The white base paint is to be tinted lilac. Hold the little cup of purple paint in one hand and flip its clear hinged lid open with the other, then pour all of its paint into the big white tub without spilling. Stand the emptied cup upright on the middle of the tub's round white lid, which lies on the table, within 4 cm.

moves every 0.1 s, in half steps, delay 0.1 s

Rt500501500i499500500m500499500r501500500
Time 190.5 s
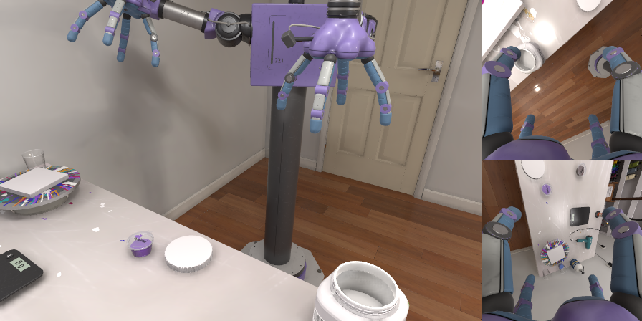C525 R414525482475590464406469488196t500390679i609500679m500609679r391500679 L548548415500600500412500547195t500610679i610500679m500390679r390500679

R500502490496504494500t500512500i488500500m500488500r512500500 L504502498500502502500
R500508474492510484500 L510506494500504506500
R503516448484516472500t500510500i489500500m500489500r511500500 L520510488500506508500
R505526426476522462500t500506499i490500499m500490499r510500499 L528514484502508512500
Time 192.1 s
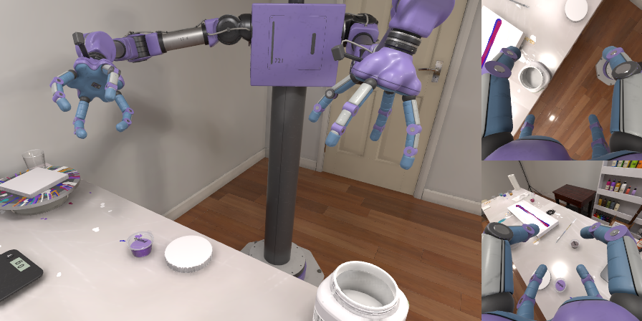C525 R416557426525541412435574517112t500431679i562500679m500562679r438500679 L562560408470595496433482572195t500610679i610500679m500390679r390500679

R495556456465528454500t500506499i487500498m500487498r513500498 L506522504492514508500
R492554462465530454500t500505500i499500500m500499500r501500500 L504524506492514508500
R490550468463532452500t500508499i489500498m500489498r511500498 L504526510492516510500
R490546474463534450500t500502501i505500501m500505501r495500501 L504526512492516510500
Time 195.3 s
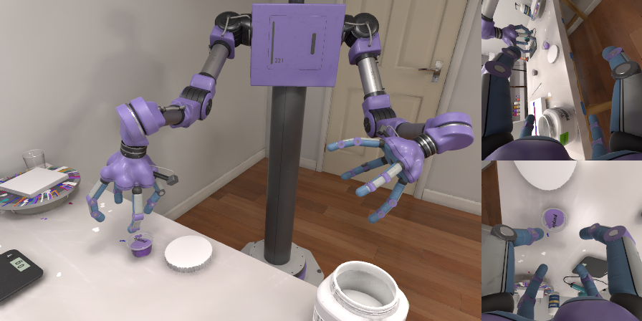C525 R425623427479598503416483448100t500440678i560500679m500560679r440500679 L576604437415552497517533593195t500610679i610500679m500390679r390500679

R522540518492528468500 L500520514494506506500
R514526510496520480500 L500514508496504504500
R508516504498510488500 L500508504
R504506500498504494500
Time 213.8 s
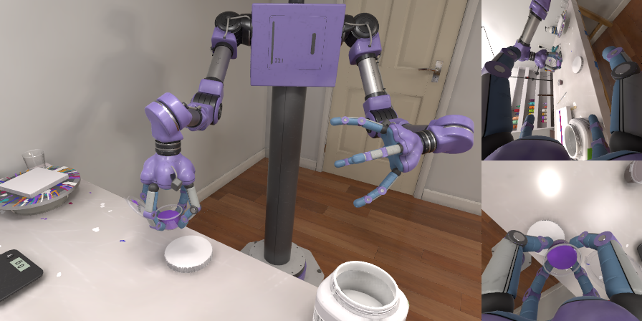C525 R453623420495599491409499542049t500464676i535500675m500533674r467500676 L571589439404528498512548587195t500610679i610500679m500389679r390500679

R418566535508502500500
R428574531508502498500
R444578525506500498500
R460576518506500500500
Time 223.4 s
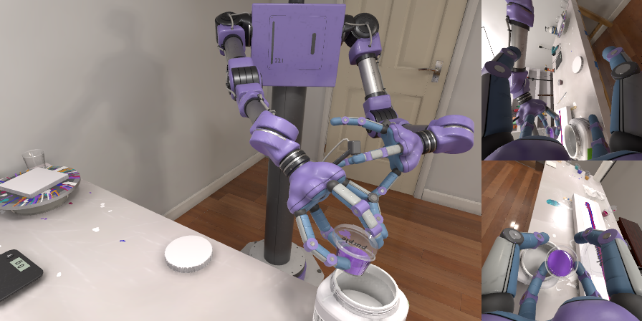C525 R556597366557554438418528450076t500453679i547500679m501548679r451499679 L571589439404528498512548587195t500610679i610500679m500389679r390500679

Rr515511496
Rm490486496
Rm489486496r515511495
hold
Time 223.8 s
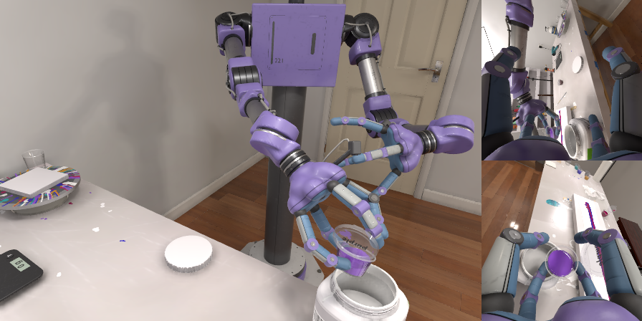C525 R556597365557554438418528450077t500453679i547500679m501549679r451500680 L571589439404528498512548587195t500610679i610500679m500389679r390500679

hold
Rm489485495r516510494
hold
Rm489484495
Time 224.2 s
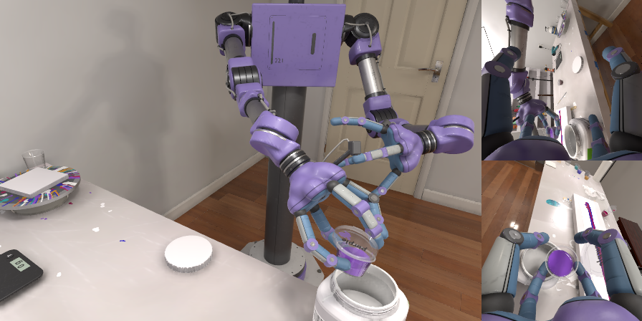C525 R556597365557554438418528450077t500453679i547500679m500549679r452500679 L571589439404528498512548587195t500610679i610500679m500389679r390500679

hold
Rr516511494
Rm489483494
hold
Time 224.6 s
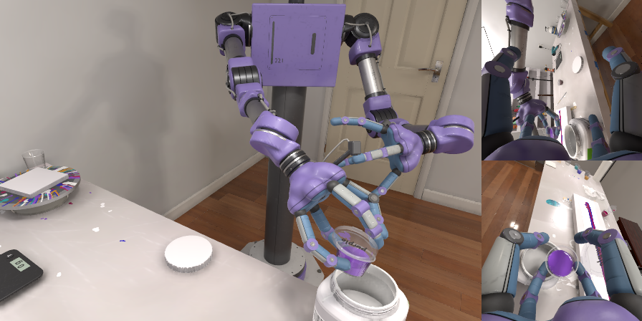C525 R556597365557554438418528450077t500453679i547500679m500549679r452500679 L571589439404528498512548587195t500610679i610500679m500389679r390500679

hold
Rm489482494
hold
hold
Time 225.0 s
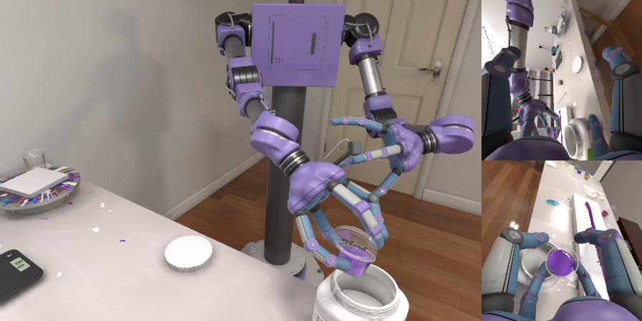C525 R556597365557554438418528450077t500453679i547500679m500549679r452500679 L571589439404528498512548587195t500610679i610500679m500389679r390500679

hold
hold
Rm489481493
R500500500498498502500r517511494
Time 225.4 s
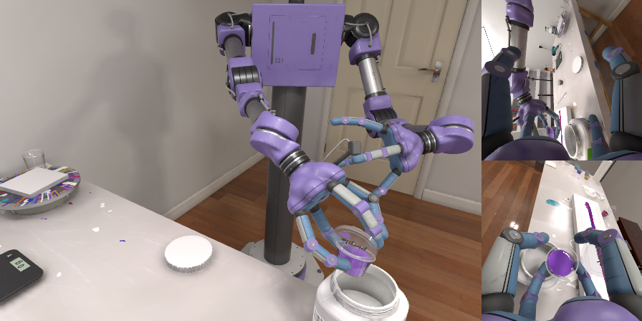C525 R556597365557554438418528450077t500453679i547500679m500549679r452500679 L571589439404528498512548587195t500610679i610500679m500389679r390500679

R502498500494494506500m488481493
R504498500490490510500r517512494
R506496500488488516500
R508496500484484520500m488481493
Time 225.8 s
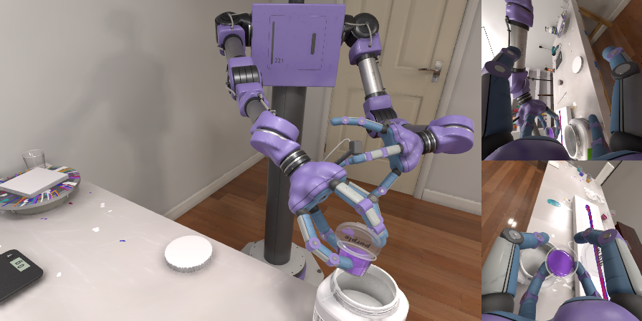C525 R556596365557554438420521445076t500453679i547500679m500548679r452500679 L571589439404528498512548587195t500610679i610500679m500389679r390500679

R510494500482482520500
R508496502482482520500
R508500502482484520500
R508506502484484518500m488480493
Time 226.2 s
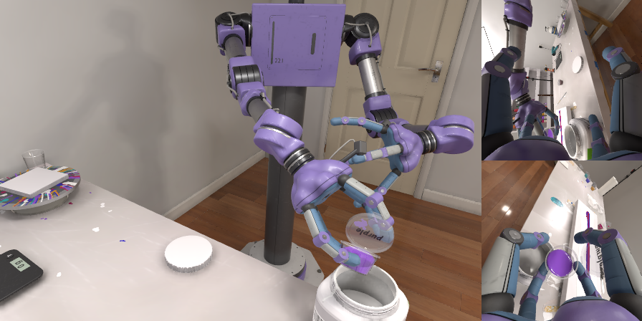C525 R558596366557554438426501433076t500453679i547500679m500548679r452500679 L571589439404528498512548587195t500610679i610500679m500389679r390500679

R506512502484484516500r518512494
R504512502482484516500
R506514504482484516500
R508510502480486516500
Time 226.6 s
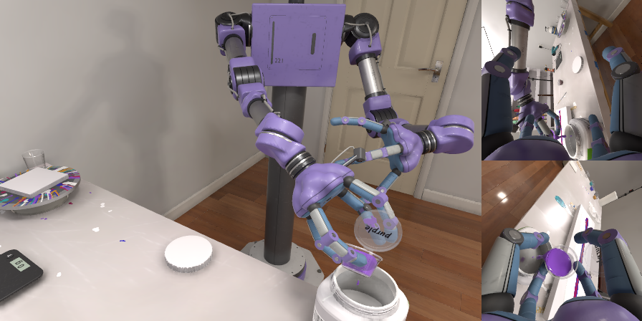C525 R559598366557553438435483426076t500453679i547500679m501548679r452500679 L571589439404528498512548587195t500610679i610500679m500389679r390500679

R508510502480486516500m487480493
R506510502480486516500r519513493
R506508500482486516500
R506508500482486516500
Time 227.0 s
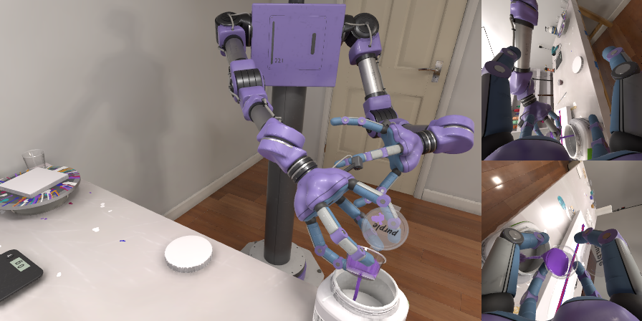C525 R561600367558551436446465423075t500453679i547500679m500547679r452500679 L571589439404528498512548587195t500610679i610500679m500389679r390500679

R506506500480486514500
R506508502480486514500
R506504502480486514500
R508502502478486514500
